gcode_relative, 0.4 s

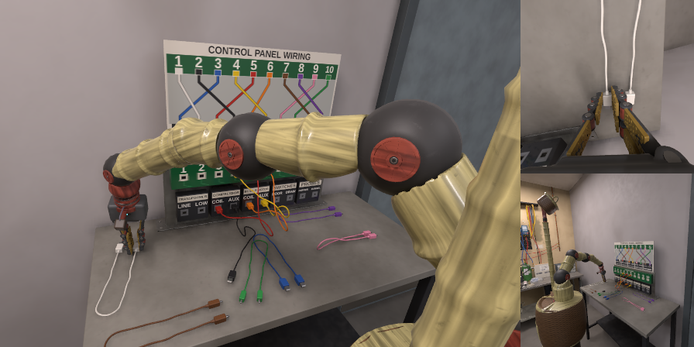R 683 486 29, 21 -2 -98, 9 100 0, 18. Base. Camera -116 371 612, 87 -28 -40, -27 -96 8

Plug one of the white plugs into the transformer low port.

G91 G1 X-8.8 Y-33.9 Z50.1 A0.0 B0.0 C0.0 S0.0
